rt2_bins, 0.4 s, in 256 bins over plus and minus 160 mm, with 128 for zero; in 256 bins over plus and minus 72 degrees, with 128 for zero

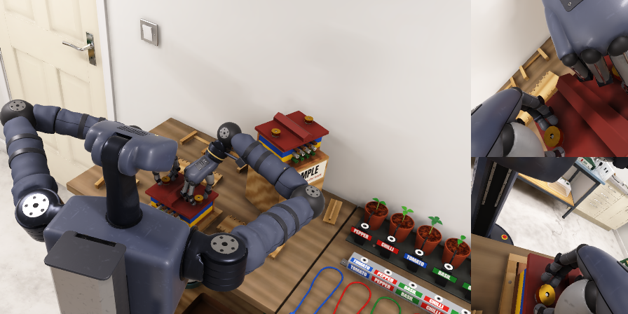R 427 -53 110, -1 0 -100, -73 68 1, 30, tips 15 24 124, 24 69 125, 6 69 125, -10 40 66, -21 39 60. L 477 75 109, 0 0 -100, -85 52 0, 30, tips 15 -25 124, 24 -69 125, 7 -69 125, -10 -40 66, -21 -39 59. Base. Camera -672 -394 1153, 78 17 -61, 26 -96 7

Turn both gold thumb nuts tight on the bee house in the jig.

0 128 128 128 128 128 141 236 128 136 126 127 125 127 128 125 126 128 128 126 128 128 125 129 128 129 128 127 140 229 129 123 127 127 130 128 128 129 128 128 128 127 128 128 127 128 128 128
